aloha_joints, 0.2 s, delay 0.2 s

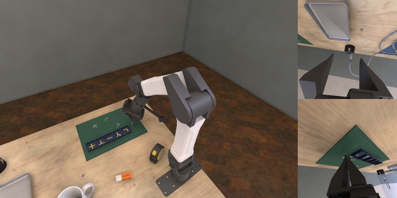R joints -2 0 126 35 67 -48, 369 -276 33, 32 38 -87, -76 64 0, 3. L joints -16 -34 134 41 69 -22, 307 325 129, 66 -18 -73, 24 97 -2, 75. Camera -91 -47 652, 61 -41 -67, -56 -83 0
[-0.285, -0.586, 2.336, 0.712, 1.205, -0.382, 1.00, -0.042, 0.008, 2.194, 0.605, 1.164, -0.842, 0.04]

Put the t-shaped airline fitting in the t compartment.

[-0.285, -0.586, 2.336, 0.712, 1.205, -0.382, 1.00, 0.240, -0.039, 2.169, 0.556, 1.305, -0.489, 0.02]
